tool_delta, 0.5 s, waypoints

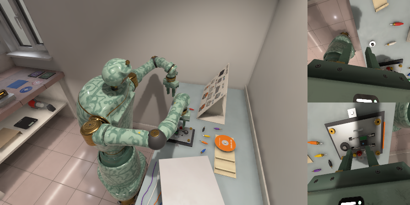R 124 773 706, 0 100 0, -97 0 26, 36. L 89 724 988, 1 100 0, 71 0 -70, 38. Base. Camera 857, -3 63 78, 100 5 0

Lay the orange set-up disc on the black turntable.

R500500500 L500500500 B546463557
